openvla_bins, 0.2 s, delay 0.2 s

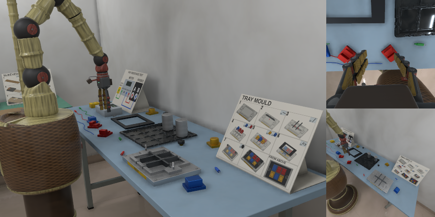R -327 -4 2001, 7 97 22, 47 16 -87, 76. Base. Camera 1376, -7 -97 -23

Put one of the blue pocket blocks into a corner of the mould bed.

105 120 166 128 128 128 147 128 128 128
